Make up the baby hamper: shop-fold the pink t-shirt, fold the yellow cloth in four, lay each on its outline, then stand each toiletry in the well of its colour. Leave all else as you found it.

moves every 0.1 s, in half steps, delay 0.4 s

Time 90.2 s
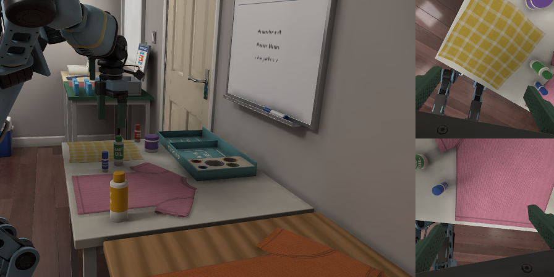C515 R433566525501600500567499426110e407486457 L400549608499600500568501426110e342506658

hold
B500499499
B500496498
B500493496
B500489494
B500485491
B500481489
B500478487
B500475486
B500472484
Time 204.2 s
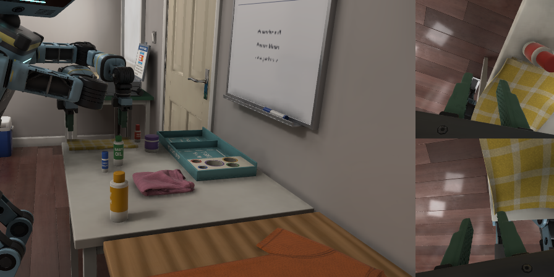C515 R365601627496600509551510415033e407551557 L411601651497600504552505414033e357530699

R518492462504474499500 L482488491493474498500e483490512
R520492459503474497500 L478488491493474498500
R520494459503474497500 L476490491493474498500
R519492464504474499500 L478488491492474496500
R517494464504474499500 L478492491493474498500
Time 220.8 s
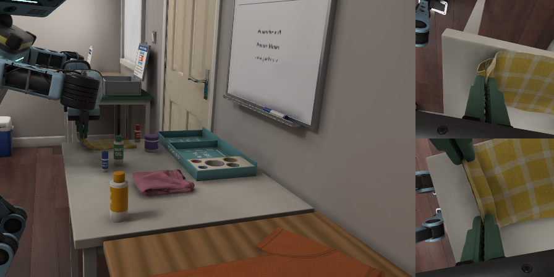C515 R386603605493597521593499538003e411544519 L375603624513595472592498538004e339543711

R534480513499500503500 L534480513
R537482515499500503500 L535484515499500503500
R538486517499500503500e501486516 L535486515499500503500
R537490515499500503500 L537490515
R539494514499500503500 L538492517499500503500
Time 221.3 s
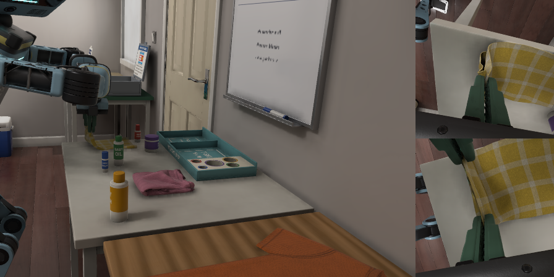C515 R394596608490597520593501538003e412541520 L383597627510595471592502538004e340538710

R539498516499500503500 L539496516
R539502516499500503500 L539500516499500503500
R539504514499500503500 L537506515499500504500
R534506513499500503500 L535506515
R530506513499500503500 L530506513499500503500
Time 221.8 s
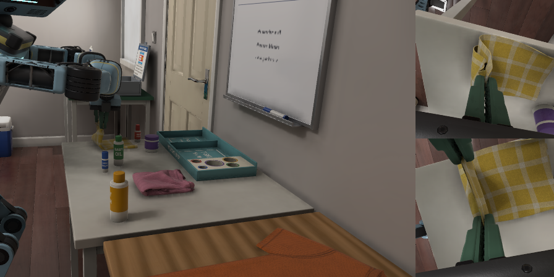C515 R404593612488597519592504538003e412538524 L393594631508595470592504538004e342537709

R527508512499502503500 L525508512
R525510510 L523510511
R522512507499500503500 L522512509501500502500
R522514507 L522514507
R520514508 L520514508499500503500
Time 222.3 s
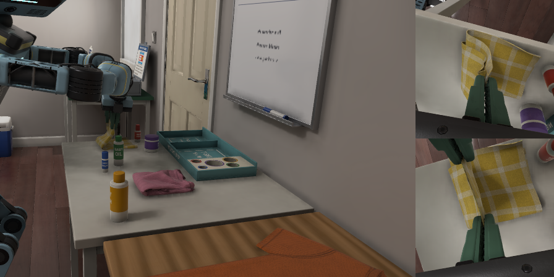C515 R413594615485597518592507538003e412539529 L402595634505595469592508538004e345538707

R520514508 L518514509
R517516507499500503500 L517514507e508500493
R517518507 L517518507499500503500
R517518507499500503500 L518518509
R515520506e497502516 L515520507
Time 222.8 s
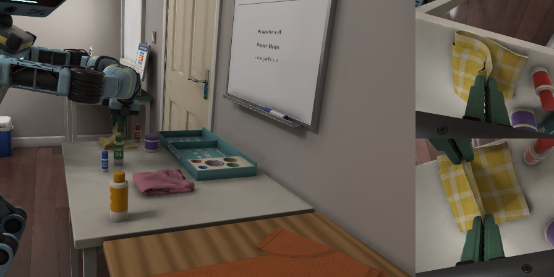C515 R419598618483597517592509538003e411541533 L408598637503595468592510538004e347540705

R513520506 L513520506
R515522506499502503500 L512522504499500503500
R512526504 L512526504
R510526505 L512528504
R510526503 L510526505501500502500
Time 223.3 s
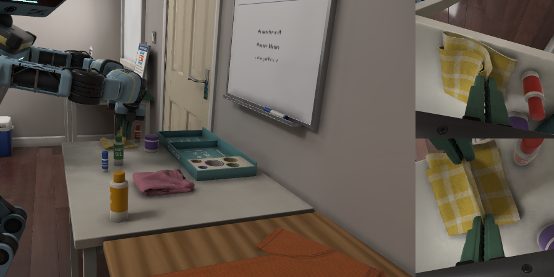C515 R423603619482597516592511538003e410543537 L412603639502595467592511538004e349541703

R507522502499500503500 L508520504499500503500
R505516502 L504514501
L503508501
hold
hold
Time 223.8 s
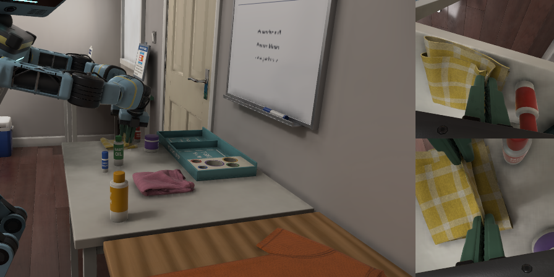C515 R426609620480597516592513537003e408546541 L415610640500594467592513538004e351545700

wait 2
R502500499500498500510 L500500500502500499504
R502500499501498497508 L500500500503500497507
R502498499502500495500 L500498500502500495500
R503498501502500495503 L498496501502500495505
R503498501503500497500 L498498501502500495500
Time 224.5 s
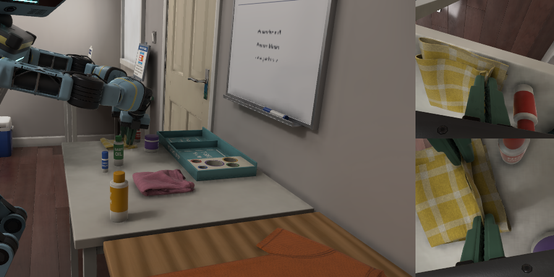C515 R427611621479597515592514537003e408547542 L416611640500594466592514537004e351546699

R501498502503498497505 L500498500502500495504
R503498501502500495500 L503498501502500493500
R505498502502500495504 L503498501502500493504
R507500502502500495500 L501500502504500492500
R508500504502500495504 L503500501504500492504
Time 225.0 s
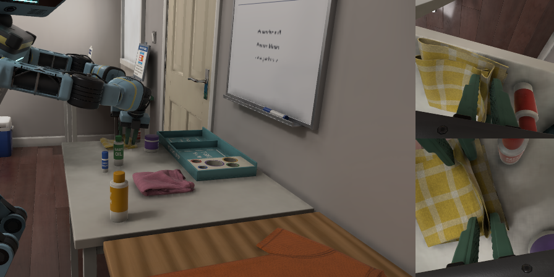C515 R428610621482597517592511538016e408547541 L416611640503595468592510538016e351545700

R508500504502500493500 L503500503504500492500
R510500503502500493504 L503500503504500492504
R509500501 L501498504504500492500
R507500502501500496500 L501498502502500493500
R505494502 L501494502
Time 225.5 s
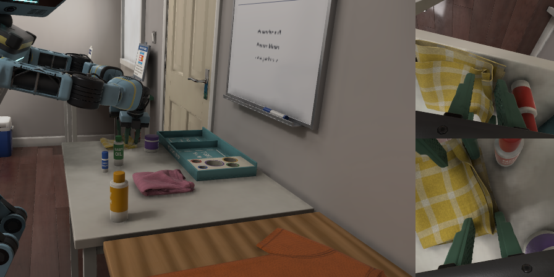C515 R429610621486597519592506538028e409547540 L416611640509595471593503538028e349545702

R504488501 L499490504
R506482498 L498480507
R507478495 L496476508
R507474495 L496474508
R506472498e504480494 L496474508
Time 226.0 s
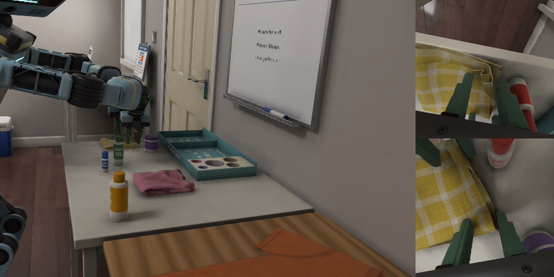C515 R431610622491598520592501539032e409546540 L417610641516595473592496538032e348544703

R504478499 L498478505
R502486499 L497486503
L499494503
R500498500
L500500500
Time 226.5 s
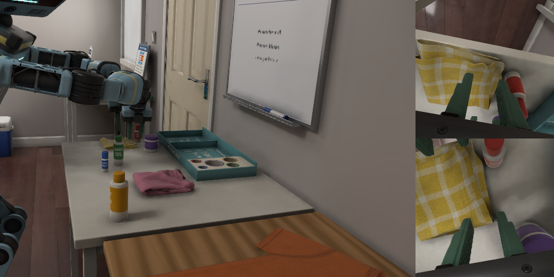C515 R432603621491598520592500538032e410543539 L416604643516595473592495538032e347541705

hold
R500498500500502500500
R502494495498508501500 L498498501502500499500
R505486490496514501503 L496496501504500499500
R506474481496518501500 L494492500504500501500e499486503
R506464475494518502504 L491490499504500501500
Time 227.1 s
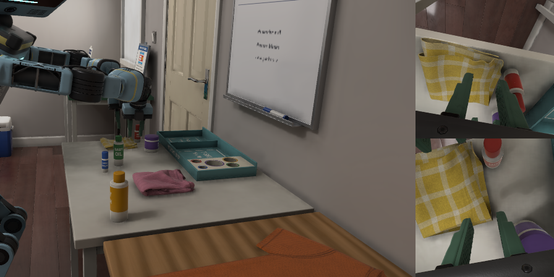C515 R433601621491598520592500539032e410542539 L415602643515595473592496538032e346541705

R510456467494518502500 L489486498504500501500
R510454463494518502500 L485488499504500501500
R511452458494518500500 L485488499
R511452458494518500503 L484490497504500501500
R511458458494518502500e504470469 L484492497
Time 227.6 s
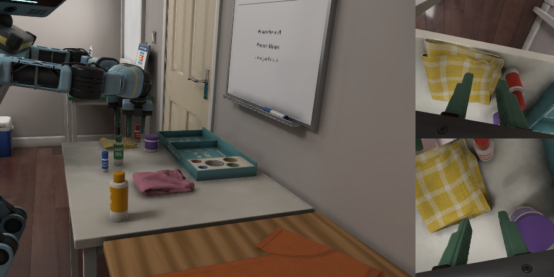C515 R434597618493598519596502528037e411538535 L415601644516596476592494538032e346538706

R510466456494520502503 L486494496504500501500
R507474453494526502500 L487498494504498501500
R503480448494532502503 L489500491506498500500
R498480439496534501500 L487500488507500502500
R491480431496534501503 L488502483507500502500
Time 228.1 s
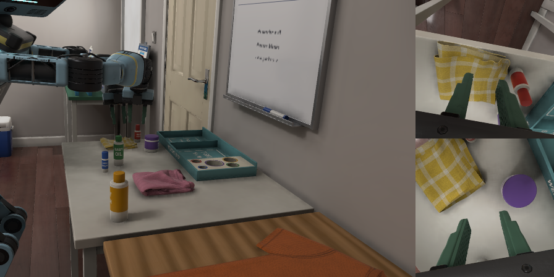C515 R436585608495599515599504511040e412531527 L411598643516597479592493538032e345536707

R483480421496536501500e492484422 L487502481507500502500
R479480416494536502503e486482418 L486502479507500502500
R475482411494534502500e481484415 L488504477507500502500
R472482408496534501503 L491504474506498500500
R468486403495536504500 L488506472505498502500
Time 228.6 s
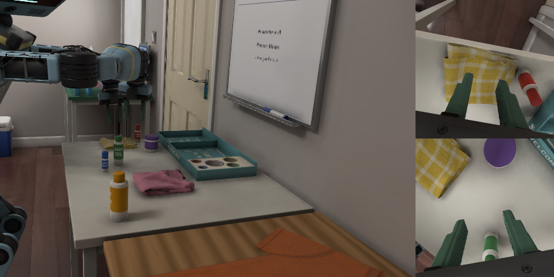C515 R437578594497599512599505484049e412527512 L407597641515598484592492538032e347535706

R466482404494536502503 L490502472505500502500
R465486406494534502500 L490504472507500502500
R466486408496534501503 L490504472506500500500
R467486412496534501500e450490424 L491502474506500500500
R469488416494534502503 L492502477507500502500
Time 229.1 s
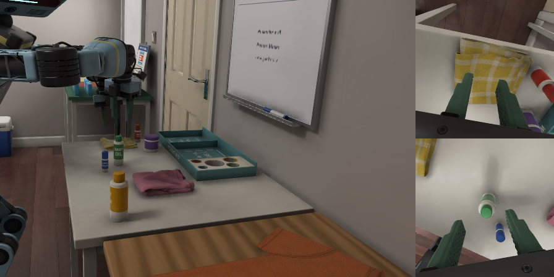C515 R430573570500600509588504453055e406524489 L404598635515598491592490538032e351535702

R470490426495536504500 L494504477507498502500
R473494433495536504503 L493506479507498502500
R478492442494534502500 L496502482507500502500
R482492453496534501503 L495500487507500502500
R486496467496534501500 L497500492507500502500
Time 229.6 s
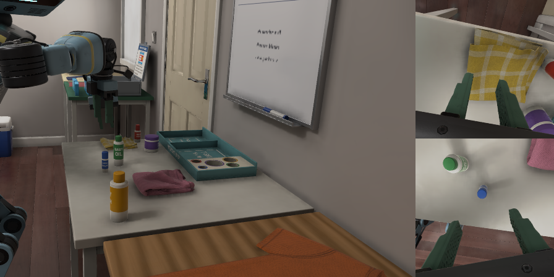C515 R420569543502600505565503424064e394522468 L401599627513599497592489537032e357534696

R491498480496532501500 L499500496504500501500
R497500491496520501500
R499500498498508501500 L500500500502500499500
R500500500
hold
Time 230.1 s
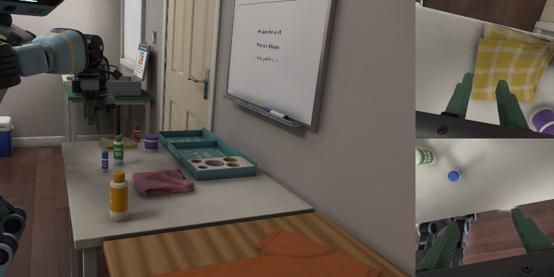C515 R414567529501600502537501407070e384523458 L400600622512599504592488537032e361534690

hold
hold
L498500501 B500499500
L497500503 B501498500
L497500503 B501498500
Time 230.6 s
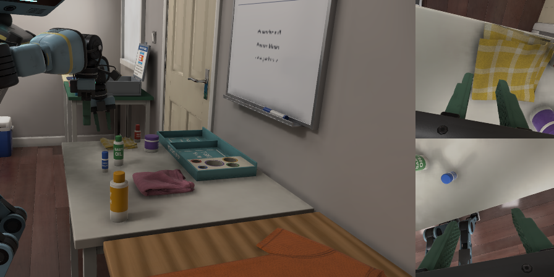C515 R414567528500600500528500404070e384523458 L400600622512599505592487537032e362533689

L498502505 B501497501
L496502506 B501497501
L496500506 B502496501
L496500506 B502495500
L494500508 B502495501
L492500507 B502494501
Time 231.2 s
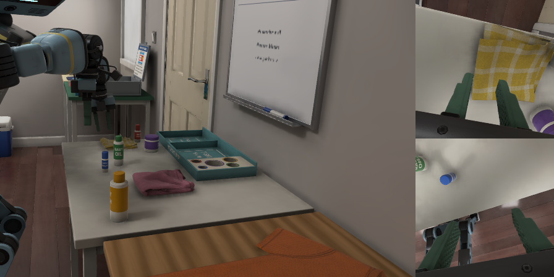C515 R414567527500600500529500404070e384523457 L400600623512599505592487537032e362534689

L491500510 B503494501
L491500511 B503493501
L491500511 B503492501
L491500511 B503492501
L489500512 B503492502
